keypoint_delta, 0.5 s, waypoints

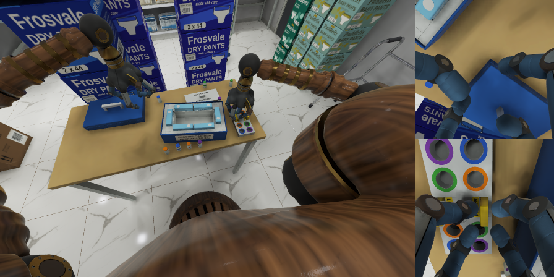R 161 602 506, 1 100 -1, -83 1 56, 31, tips 0 -25 179, 26 0 179, 0 25 179, -25 0 178. L -333 482 489, 0 100 0, 8 0 -100, 60, tips 0 37 175, 34 0 132, 0 -42 179, -34 0 132. Base. Camera 673, 0 87 50, 100 0 0

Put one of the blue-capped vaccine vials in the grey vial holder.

R427444526503500496495500501t500501500i500499500m500500500r500500500 L564493428501500499501500499t500501501i500500500m500499500r500501500 B500500500
